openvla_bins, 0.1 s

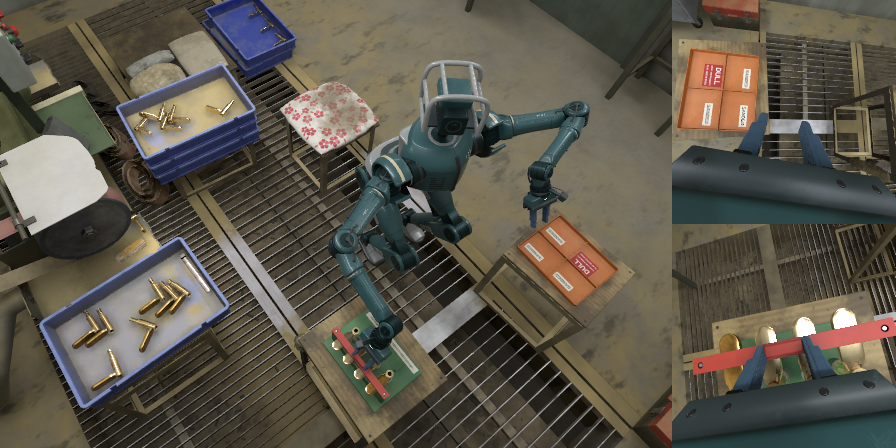R 85 462 1553, -42 68 60, -61 -70 37, 49. L 744 -8 1671, 21 83 52, -90 37 -24, 44. Base. Camera 2259, 2 -48 -88

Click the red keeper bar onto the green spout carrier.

128 129 130 128 128 128 92 128 128 128 128 128 128 101 128 128 128
